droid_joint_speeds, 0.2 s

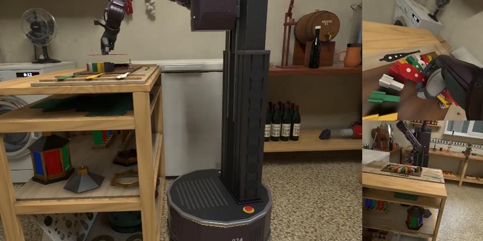R joints 114 21 -139 109 75 -76 161, 504 -157 918, 15 5 -99, 32 -95 0, 12, tips 14 21 91, 14 55 92, 6 37 58, -9 34 52, -18 34 47. Torso joints 654. Base. Camera 395 1126 944, -18 -95 -27, -98 19 -2

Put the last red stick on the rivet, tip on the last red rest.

[-0.05, 0.01, -0.02, 0.00, -0.01, -0.01, 0.09, 0.88, 0.000, 0.000, 0.000, 0.000, 0.000, 0.000, 0.000, 0.000, 0.000, 0.000, 0.000, 0.000, 0.000, 0.000, 0.000, -0.001, 0.000, 0.000, 0.00]
